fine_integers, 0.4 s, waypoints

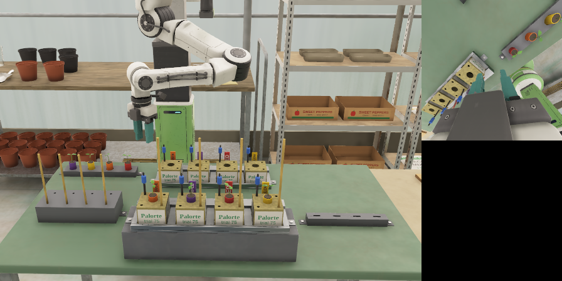R 615 -17 165, 0 0 -100, -53 -85 0, 38. Base. Camera 1903 263 738, -91 -3 -41, -4 100 0
61453,-1747,16543,-30209,8576,21,3786,0,0,0

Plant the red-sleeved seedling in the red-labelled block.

60637,-5833,14776,-27485,15238,20,3786,-1,-17,-1
